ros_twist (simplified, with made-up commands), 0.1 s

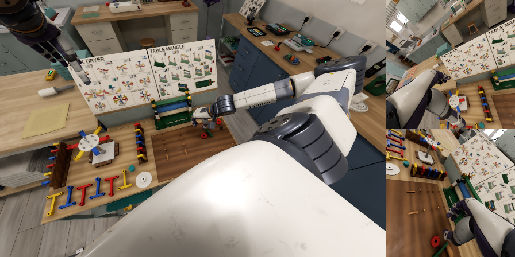R 392 -317 199, 0 0 -100, 91 40 0, 29, tips 15 25 124, 23 68 125, 6 68 125, -10 40 66, -21 39 59. L 564 -3 568, 0 0 -100, -100 0 0, 96, tips 15 12 123, 21 -106 124, 4 -106 125, -13 -107 122, -28 -104 102. Base. Head -39 57. Camera 105 -41 783, 42 -34 -84, -63 -78 0

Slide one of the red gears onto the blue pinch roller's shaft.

right_twist: {linear: {x: 0.000, y: 0.000, z: 0.000}, angular: {x: 0.00, y: 0.00, z: 0.00}}
right_gripper: {position: 0.029}
right_thumb: {thumb_x: 0.000, thumb_y: 0.000, thumb_z: 0.000}
right_index: {index_x: 0.000, index_y: 0.000, index_z: 0.000}
right_middle: {middle_x: 0.000, middle_y: 0.000, middle_z: 0.000}
right_ring: {ring_x: 0.000, ring_y: 0.000, ring_z: 0.000}
right_little: {little_x: 0.000, little_y: 0.000, little_z: 0.000}
left_twist: {linear: {x: 0.000, y: 0.000, z: 0.000}, angular: {x: 0.00, y: 0.00, z: 0.00}}
left_gripper: {position: 0.096}
left_thumb: {thumb_x: 0.000, thumb_y: 0.000, thumb_z: 0.000}
left_index: {index_x: 0.000, index_y: 0.000, index_z: 0.000}
left_middle: {middle_x: 0.000, middle_y: 0.000, middle_z: 0.000}
left_ring: {ring_x: 0.000, ring_y: 0.000, ring_z: 0.000}
left_little: {little_x: 0.000, little_y: 0.000, little_z: 0.000}
cmd_vel: {linear: {x: -0.069, y: -0.169}, angular: {z: 0.28}}
head: {pan: 0.00, tilt: 0.00}
